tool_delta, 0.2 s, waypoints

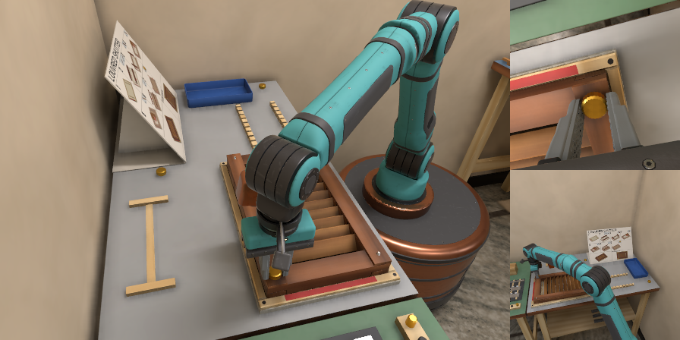R 43 539 399, 0 100 0, -98 0 -22, 25. Camera 607, 1 62 78, 100 -2 0

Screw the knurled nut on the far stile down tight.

R501500500500501538475
